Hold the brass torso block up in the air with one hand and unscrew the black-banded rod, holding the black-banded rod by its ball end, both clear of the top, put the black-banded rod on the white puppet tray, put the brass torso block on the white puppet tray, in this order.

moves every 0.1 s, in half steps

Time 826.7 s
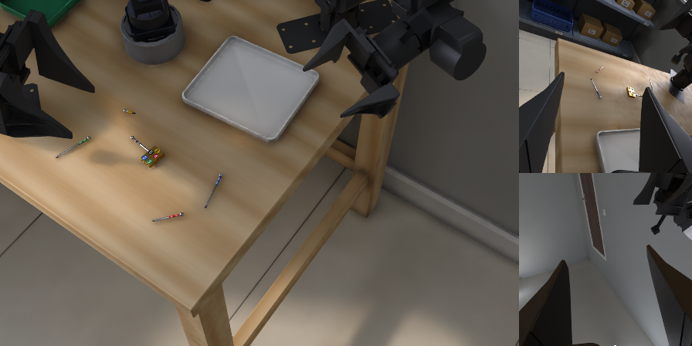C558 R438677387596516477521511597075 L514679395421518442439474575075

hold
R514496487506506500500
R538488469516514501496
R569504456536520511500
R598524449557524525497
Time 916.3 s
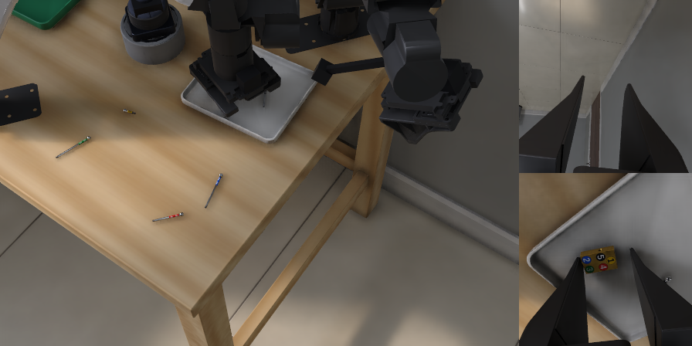C558 R480716428504600505579494561046 L547690386547585477549496587039

R519380485508502479504
R535366460511510455500
R536366433512516437500
R518382424510520438500
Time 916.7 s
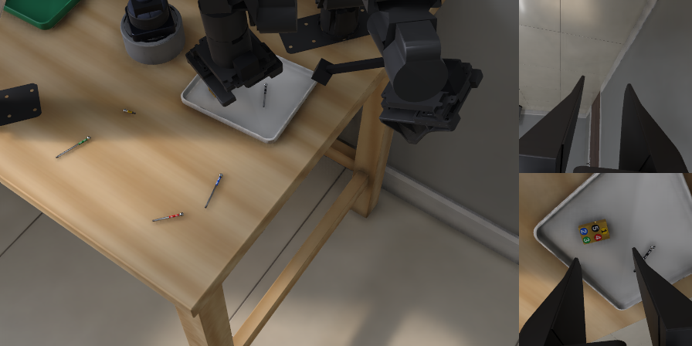C558 R482703424514599507580484557050 L547690386547585477549496587039

R500412429506518452500
R496448457505512468500
R501474484
hold
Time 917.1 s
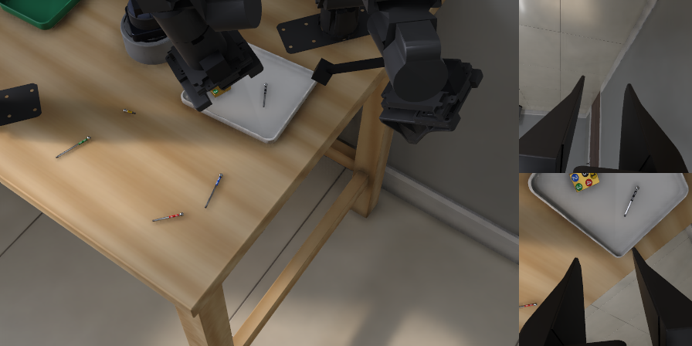C558 R482692414533594506581468549050 L547690386547585477549496587039

hold
hold
R501492504502496494500
hold
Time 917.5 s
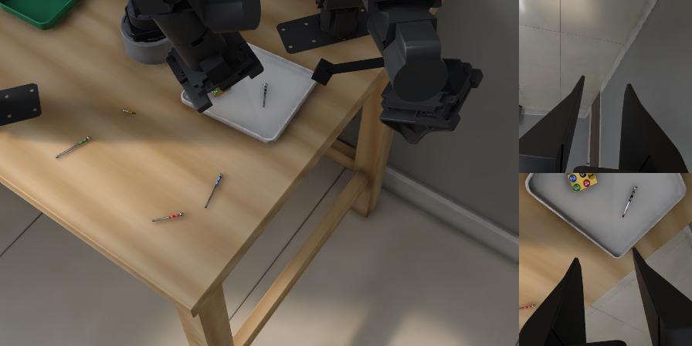C558 R482692414534594507581467549050 L547690386547585477549496587039

hold
hold
hold
hold
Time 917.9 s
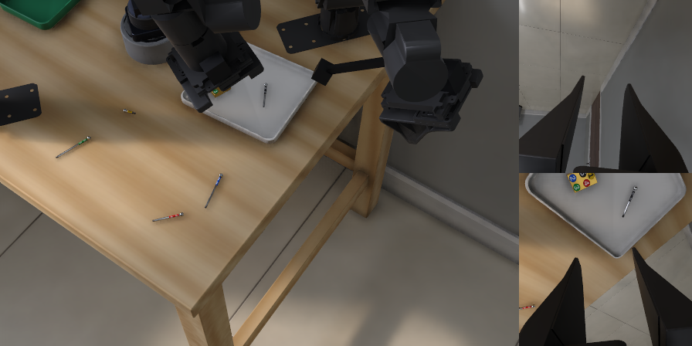C558 R482692414534594507581467549050 L547690386547585477549496587039

hold
hold
hold
hold
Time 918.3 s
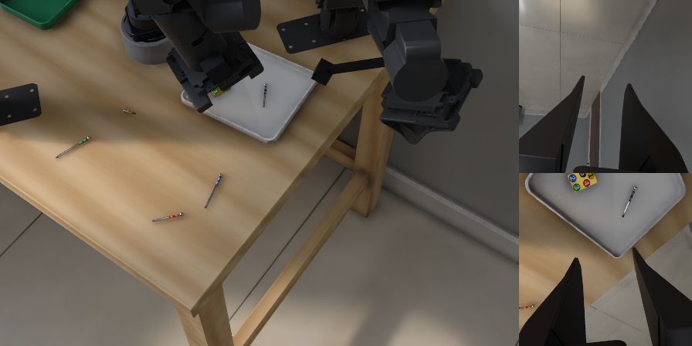C558 R482692414534594507581467549050 L547690386547585477549496587039

done
